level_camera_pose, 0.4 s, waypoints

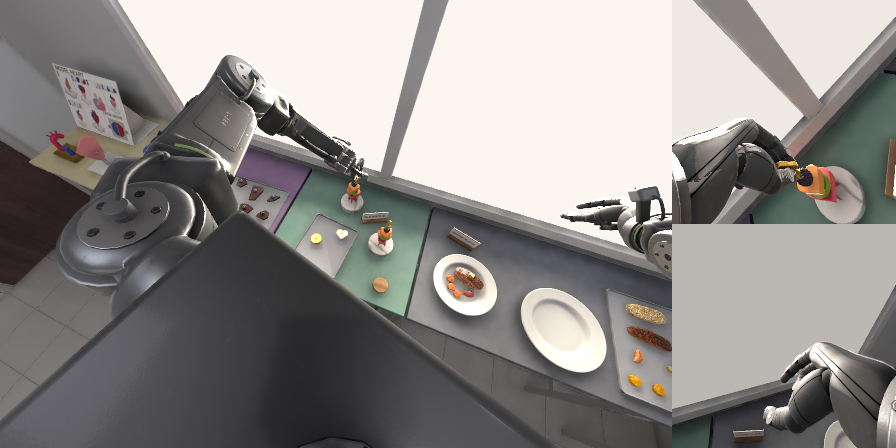R 486 398 244, -26 82 51, 88 0 47, 21, tips 13 16 104, 13 63 105, 5 37 63, -9 34 55, -18 32 50. L 69 641 536, 0 100 0, -49 0 -87, 1, tips 12 -32 104, 18 -46 105, 3 -46 105, -8 -33 50, -18 -34 45. Base. Head 37 62. Camera 819, 0 88 47, 100 0 0
R621600311474582551588500547021t500500500i500500500m500500500r500500500l500500500 L517660384500600500451500413001t500500500i500500500m500500500r500500500l500500500 B500500500 E500500

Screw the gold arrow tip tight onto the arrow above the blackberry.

R622600311474582550588500547022 L517661384500600500402500479000t505470484i498514493m501513492r500500499l500498497
